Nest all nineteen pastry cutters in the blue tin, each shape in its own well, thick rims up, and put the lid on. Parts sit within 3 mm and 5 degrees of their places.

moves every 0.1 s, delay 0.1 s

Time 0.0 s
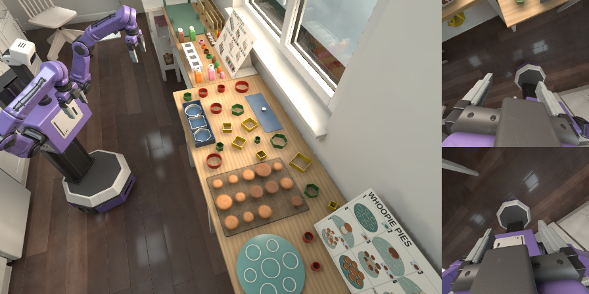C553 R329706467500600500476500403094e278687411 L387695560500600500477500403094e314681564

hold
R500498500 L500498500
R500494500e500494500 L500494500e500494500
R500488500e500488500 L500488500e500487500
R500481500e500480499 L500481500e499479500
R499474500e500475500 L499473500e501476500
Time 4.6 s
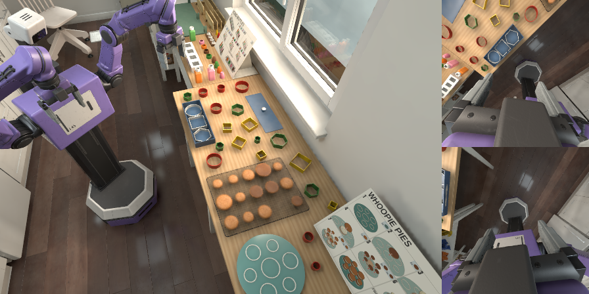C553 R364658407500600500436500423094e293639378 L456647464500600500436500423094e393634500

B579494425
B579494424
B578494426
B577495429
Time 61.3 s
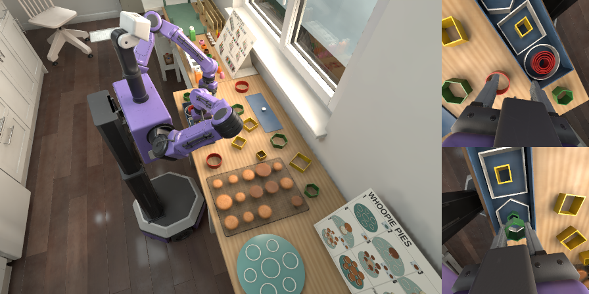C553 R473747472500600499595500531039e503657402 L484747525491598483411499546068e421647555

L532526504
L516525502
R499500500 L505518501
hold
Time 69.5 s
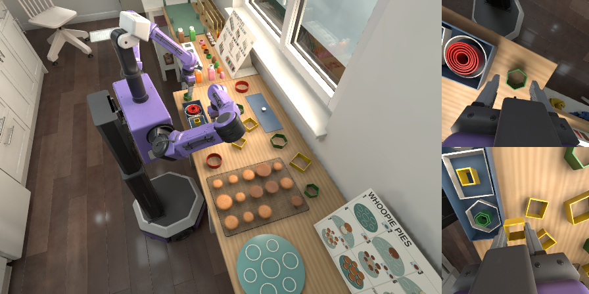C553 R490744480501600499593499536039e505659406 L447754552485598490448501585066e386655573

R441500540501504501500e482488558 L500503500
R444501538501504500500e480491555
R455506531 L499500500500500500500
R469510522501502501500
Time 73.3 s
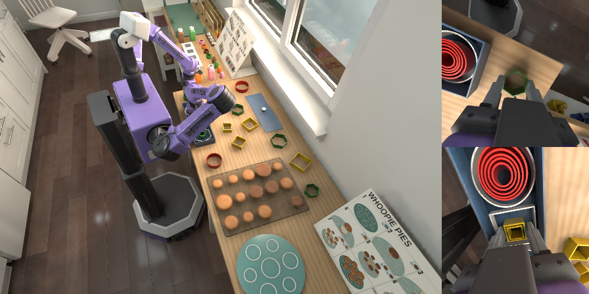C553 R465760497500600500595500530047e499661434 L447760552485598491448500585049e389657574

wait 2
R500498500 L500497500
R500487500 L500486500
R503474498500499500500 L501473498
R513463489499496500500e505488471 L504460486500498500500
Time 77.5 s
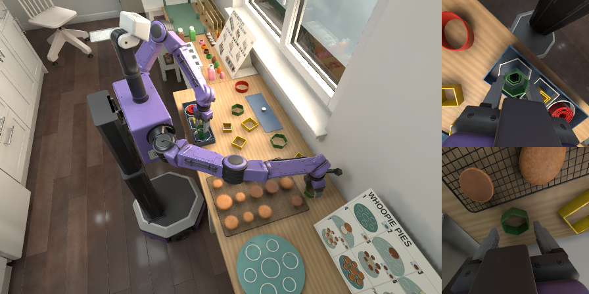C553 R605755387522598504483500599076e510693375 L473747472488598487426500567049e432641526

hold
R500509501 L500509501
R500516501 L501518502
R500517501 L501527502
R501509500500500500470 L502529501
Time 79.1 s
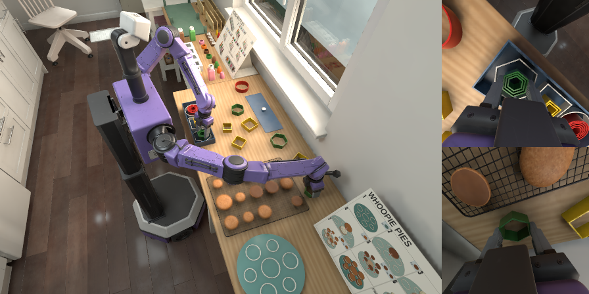C553 R605759387522598504483500599059e510695376 L473759473488598487426500567049e438646524

R488458508500501500500e491485482
R475455515500502501500 L499498501
R459464526500503501500 L499487500
R447478533500504501500 L500475501
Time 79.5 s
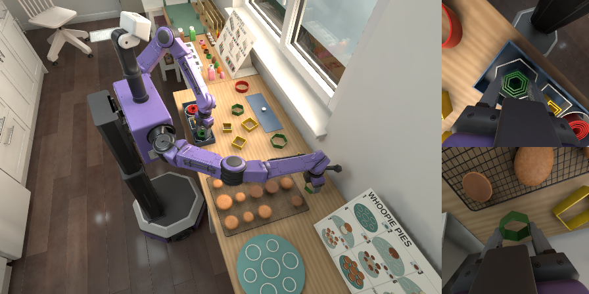C553 R601747390522597503485500599059e506689368 L473759473488598487426500567057e438646524

R439492538500505501500 L508465503499495500500
R436498540500505501500 L517464507498489501500
R436500541500505501500 L527473511496482503500
R437501542500505501500 L533484513496479503509
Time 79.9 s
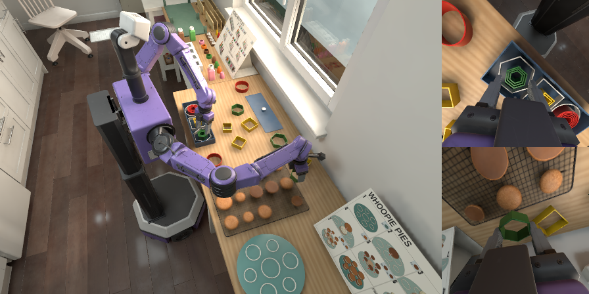C553 R582743402523597502490501599059e497689356 L476748474488598485422500562057e433643528

R437501541500505501500 L536494514495477503500
R436501541501505501500 L537498513495477503500
R436500540501505501500 L537500513495476502500
R436500540500505501500e498501498 L537500514495477502500
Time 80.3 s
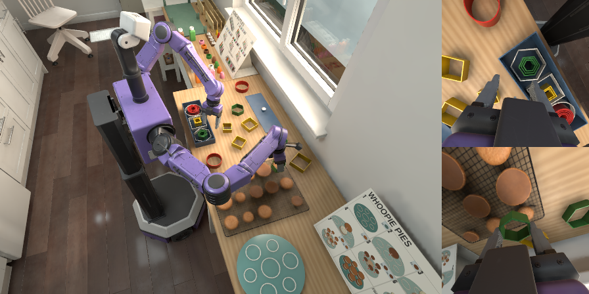C553 R562743416523597501496500600059e493690352 L488745478490597476408500540066e436646531

R436501541500505501500e503498504 L537500514495477501500
R436501541500505501500e506495507 L537502515494477501500
R436501541500506501500e510490512 L536509514495477500500
R436501541500506501500 L532518513495479500500
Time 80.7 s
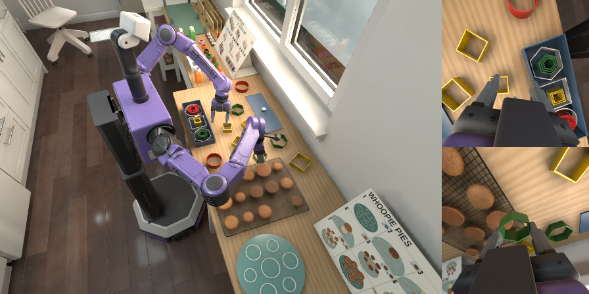C553 R541743429523597500502500600059e494688353 L500746483495595469401499515066e440650533

R436501541500505501500 L523524508497486500500
R436501541500505501500 L512526504498492499500
R436500540500505501500 L504519502
R435500540500505501500 L500510500500499499500
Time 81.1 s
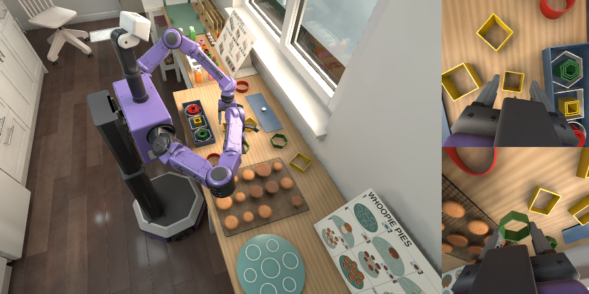C553 R521743443523597498508500600059e500681362 L508753485500594465400499499066e444655534

R435500540500505501500e519467552
R435501541500505501500e518467559
R436501541501505501500 L500500500
R436501541501505502500
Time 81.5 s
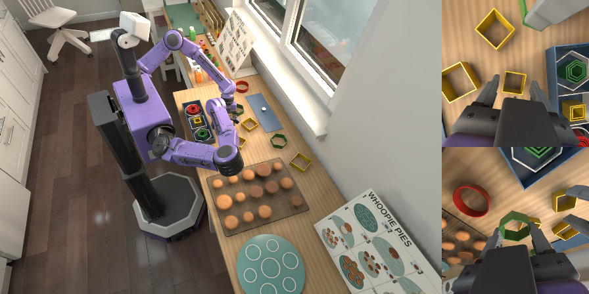C553 R500743456523597496514500599059e506670381 L507755485501594465400500498066e444656534

R437501540501505501500
R440502538500505501500e495473574
R451506530500504501500
R465511521
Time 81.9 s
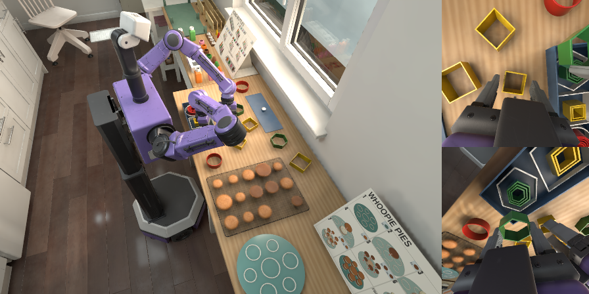C553 R480744469523597495520500598059e505660405 L508755485501594465400500498066e444656534

R481510511
R492507505501501501500
hold
hold
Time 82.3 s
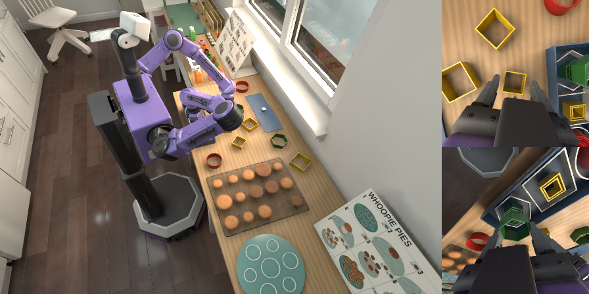C553 R474746473522598495521500598059e505659411 L508755485501594465400500498066e444656534

hold
R499509500 L500509500
R499519500 L501517500
R499529499e507515513 L501517500
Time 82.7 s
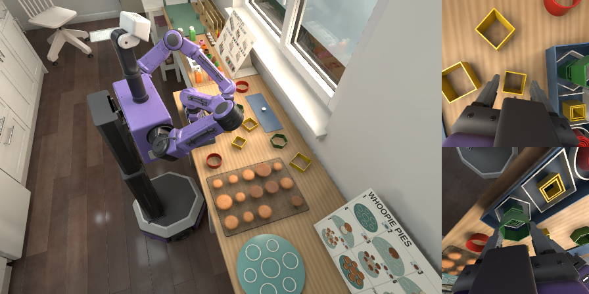C553 R474748473522598495522500598059e505660412 L508756485501594465400500498066e445657534

R499531500e508517514 L501509500500500500470
R499526500
R499519500
R500511500
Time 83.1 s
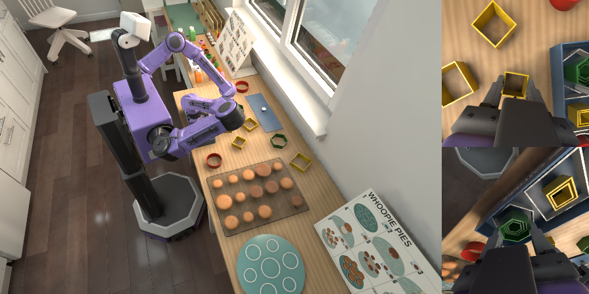C553 R473757473521598495522500598059e507665417 L508759485501594465400500498049e446658534

hold
hold
hold
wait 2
R500502500500500500510
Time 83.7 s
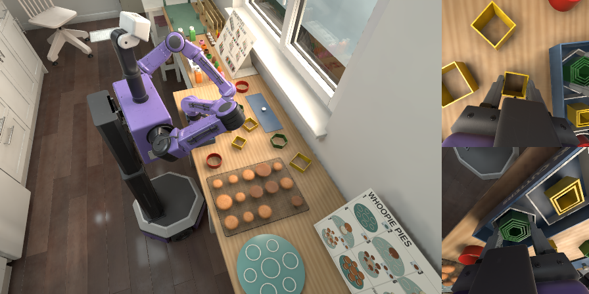C553 R473759473522598495521500598059e507665417 L508759485501594465400500498049e446658534

R500502500500500500508
hold
hold
hold
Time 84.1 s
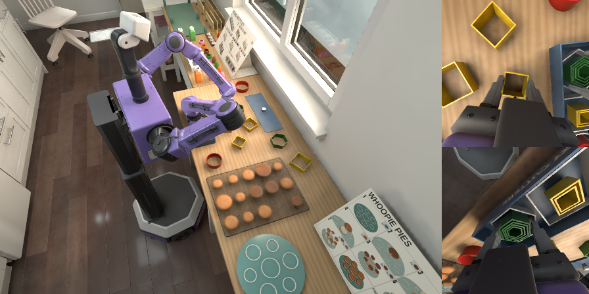C553 R473759473522598495521500598067e507666417 L508759485501594465400500498049e446658534

hold
R500494500
R500482500
R502470496501498503500 L500493500
R504462487501495507500e502495453 L500481500
R508466477502492512500e507509433 L493467501500499500500
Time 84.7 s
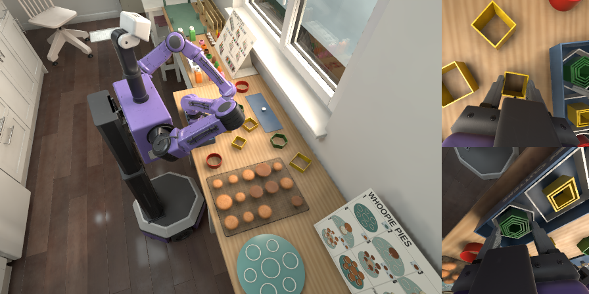C553 R474753472520598496521500598067e507663411 L508758486501594465400500498049e445657534

R511478468502489516500e509524423 L483456504500497500500
R513490464502487518527e505534421 L466459508500494500500
R513497462501486519500e499539424 L449470512500490500500
R512499461500486519500e492539431 L437485515500488501500
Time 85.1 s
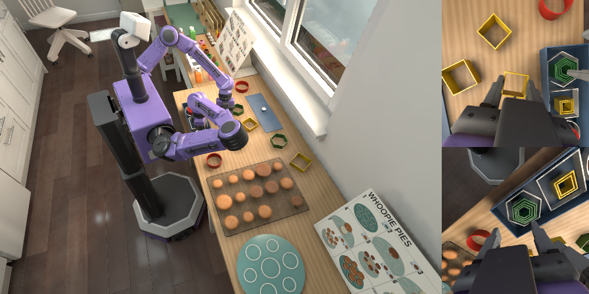C553 R477746462503600500508500600087e509672385 L502745487503594465400501494049e434646536

R512499461499486519500 L431494516500487501500
R513500460498486520500 L430499516500487501500
R513500460498486520500 L432501516500487501500
R514500459497486520500 L441505514500489501500
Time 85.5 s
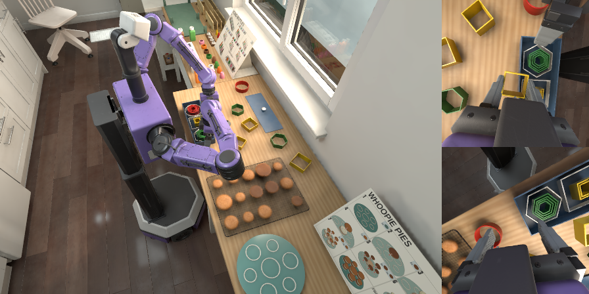C553 R481745450481598499492500600094e503683366 L480743492508594466402501479049e416636540

R513500459496486520500 L456509511500492501500
R513505460495486519500 L472511507500495501500
R514514462495487518500
R512522469496490514500 L496504501
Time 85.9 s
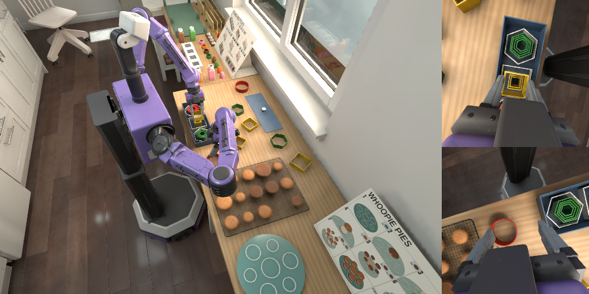C553 R485746436461592491477500597094e498688358 L466745496511594466405501470049e408634542

R507526480497494509500
R502522490
R500514497
hold
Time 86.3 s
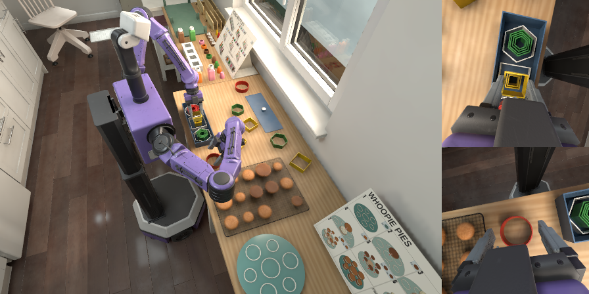C553 R488753430452587486470499595094e498691357 L465746496511594467405500470049e408634541

hold
hold
hold
R500509500 L500510501
R500517500 L501519501
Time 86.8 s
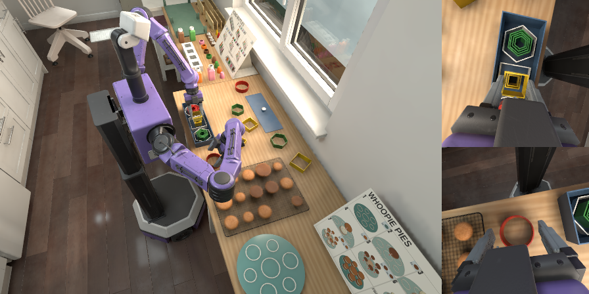C553 R488754430453587485470500595094e498691357 L465746496511594467405500470049e408634542

L501528501
R501509500500499500473 L501530501
R500501500 L500526500
L499519500
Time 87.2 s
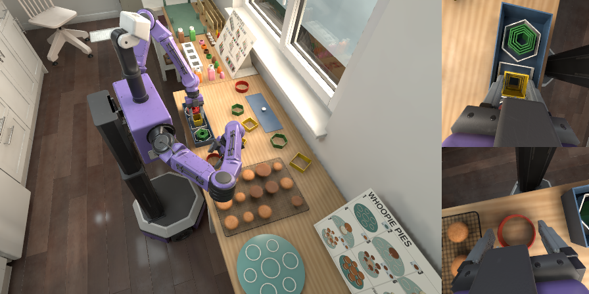C553 R488759430452587485470500595079e499692358 L466755496511594466405500470049e417637542

R499499500 L499511500
hold
hold
hold
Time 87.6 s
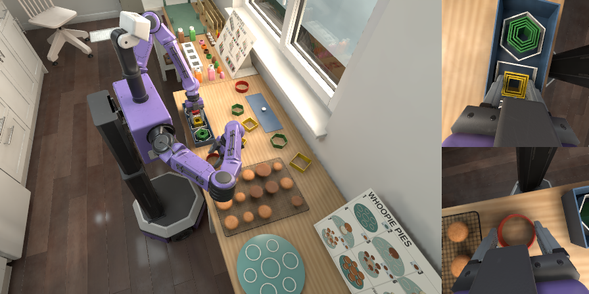C553 R488758430453587485469500595078e499692357 L466758496511594466405500470049e419638542

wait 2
R500487500 L500501500500500500510
R499473502500501500500 L500501500500500500508
R495459514500504500500e502489504
R490455528499507500500 L500498500
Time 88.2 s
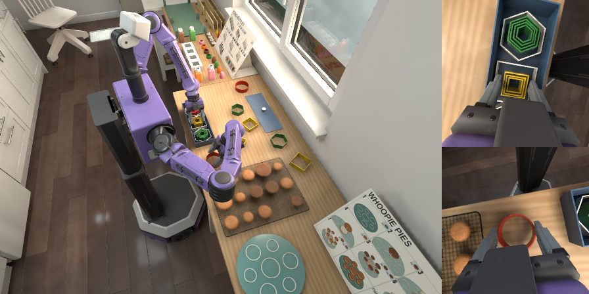C553 R488754430453587486470500595078e498690357 L466759496511594466405500470057e419638542

R483465546499511500500 L500488500
R479479560500514501500 L500476503
R475492569500517501500 L499463513501498500500e461484499
R474497572501518501500 L497458526502496501500e450484500
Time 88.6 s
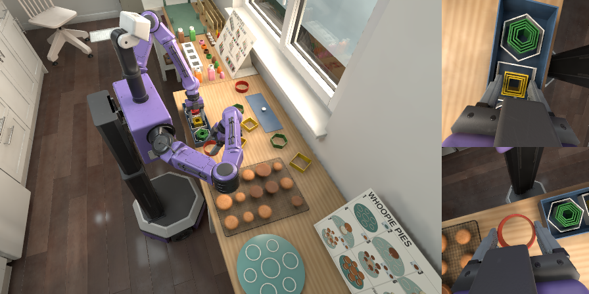C553 R483743445451587490482501598078e506684369 L466754497511594467405500470057e414636542

R473499573501518500500 L494463543504494502500e449487501
R473500573501518500500 L493472556505492503500e455492504
R474500574501519500500 L492481565506490503500e460499514
R475501574501519500500 L493485568507490503500e460513536
